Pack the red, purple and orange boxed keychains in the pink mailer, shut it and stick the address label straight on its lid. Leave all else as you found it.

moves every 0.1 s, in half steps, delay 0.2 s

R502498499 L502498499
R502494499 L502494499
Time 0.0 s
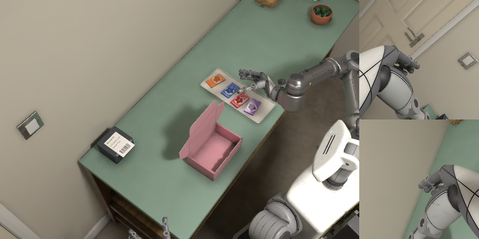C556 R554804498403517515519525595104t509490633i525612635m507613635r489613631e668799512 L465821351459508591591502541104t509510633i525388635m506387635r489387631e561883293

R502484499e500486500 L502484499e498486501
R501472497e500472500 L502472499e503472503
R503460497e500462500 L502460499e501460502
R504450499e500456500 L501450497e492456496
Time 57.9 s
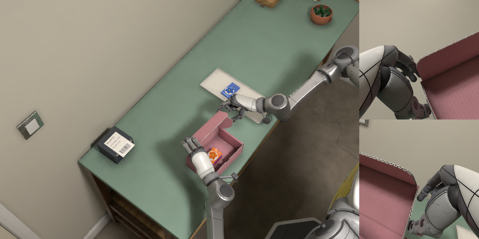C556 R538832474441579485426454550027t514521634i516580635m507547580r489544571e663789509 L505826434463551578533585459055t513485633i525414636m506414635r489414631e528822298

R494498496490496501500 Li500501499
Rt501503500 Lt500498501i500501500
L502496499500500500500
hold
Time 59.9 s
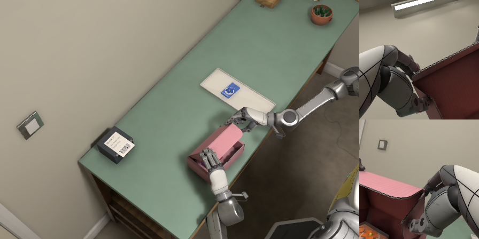C556 R547839461424564489437432536025t514523634i516581635m507547580r489544571e676814499 L520837424458528586510596473048t515474633i525411636m506410635r489415631e536828289

R514518493527484499500t500500499 L517516477468504500500t499504500i500499500
R513514495528484495500t500500501 L514514480472504499500m500501500
R509508497521488495500t500501501i500497500 L512510485480504498500t499505500i501503500m500503500r500497500
R506504498513494495500 L507506491487502500500i500504500
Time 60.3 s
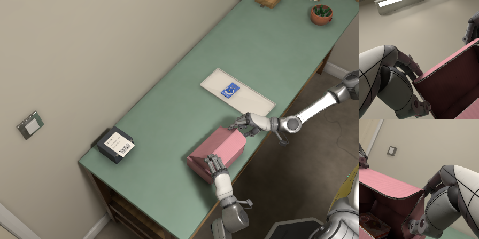C556 R550843459423564494436425518026t514521633i516581636m507547580r489544571e678812500 L524841418459544580507589455055t513481634i524409636m506410635r489415631e538825282

Ri500497500 Li500505500m500504500
Li500504500m500504500
Li500504500
Rt500499500
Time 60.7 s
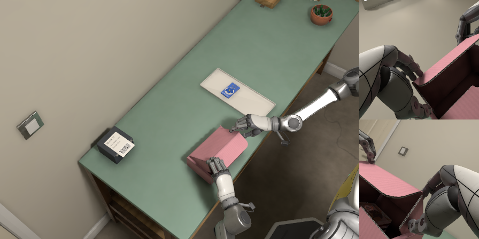C556 R551844459425566496434426509025t514522634i516579636m507547580r489544571e678811500 L525842417460550577507585448058t513485634i525412636m506411635r489412631e538825280

hold
R502500499i500499499 L497488497495496493500t500497500m500501500r500504500
R503502497 L492468494485490482500t500492500i500504500m500502500r500506500e505502496
Ri500500499 L494456496481486475500t501492500i500504500m500502500r500501500e480482505
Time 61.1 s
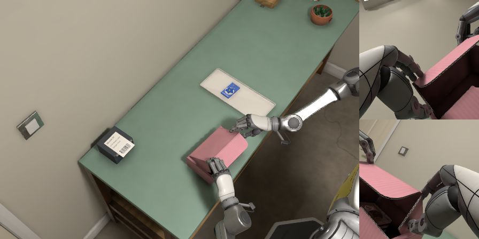C556 R551844459425566496434426509025t514522634i516578636m507547580r489544571e678811500 L525842417460551576507585447056t513486634i525413636m507413635r489412631e539825280

L499460498479486476500t500501500i500499500m500501500e452458519
Ri500499500 L502468499477486476500
L502468499476484474500
L506470504476484474500
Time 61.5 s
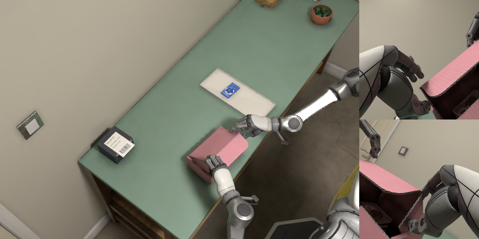C556 R551845459425566496434426510026t514522634i516580635m507547580r489544571e678811500 L524836416464566566524575439047t514479634i525417636m506415635r489415631e534820281

L511472509474484475500
L518478521474484475500
L528484537477486476500e459484601
L537488551477486476500e465490620
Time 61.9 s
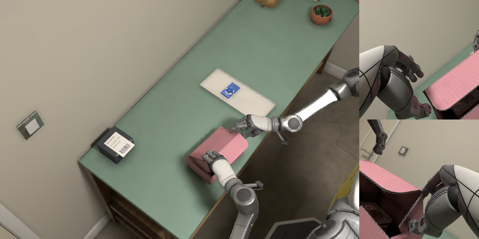C556 R551845459425566496434426510026t514522634i516580635m507547580r489544571e678811500 L526830417473584547547554430053t513484634i525414636m506415635r489414631e521811295

Ri500498501 L541492558476486474500e477496631
L541500558477486476500e489500627
L539512552478486478500e499502613
R512490511494502496500 L531524540483488481500
